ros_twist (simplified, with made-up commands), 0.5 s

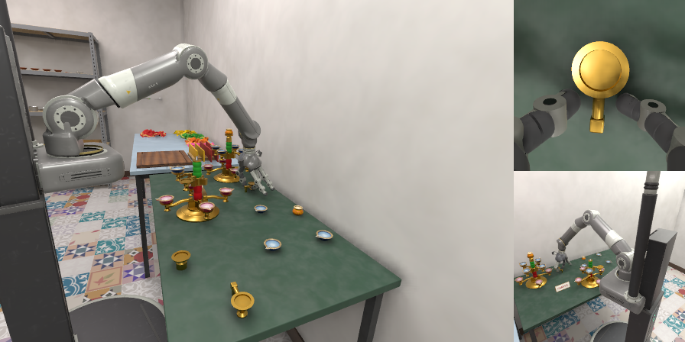R 735 3 38, 13 11 -99, 21 -97 -8, 33, tips 0 -30 176, 30 121 160, 0 26 178, -30 121 160. Base. Camera -24 -896 455, 64 71 -28, 75 -66 5

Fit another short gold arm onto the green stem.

twist: {linear: {x: 0.001, y: 0.001, z: -0.004}, angular: {x: 0.00, y: 0.00, z: 0.00}}
gripper: {position: 0.019}
thumb: {thumb_x: 0.000, thumb_y: 0.004, thumb_z: 0.003}
index: {index_x: 0.000, index_y: 0.002, index_z: -0.002}
middle: {middle_x: 0.000, middle_y: -0.003, middle_z: 0.003}
ring: {ring_x: 0.000, ring_y: 0.002, ring_z: -0.001}
cmd_vel: {linear: {x: 0.000, y: 0.000}, angular: {z: 0.000}}
